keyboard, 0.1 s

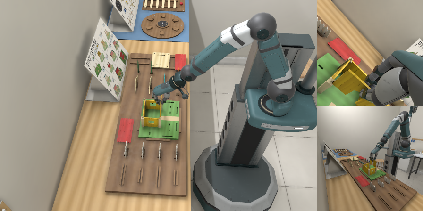R 18 1093 949, -4 100 7, -100 -4 6, 0, tips 15 38 124, 21 52 125, 5 53 125. Base. Camera 1258, 1 76 65, 100 -1 0

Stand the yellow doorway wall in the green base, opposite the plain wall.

> f2
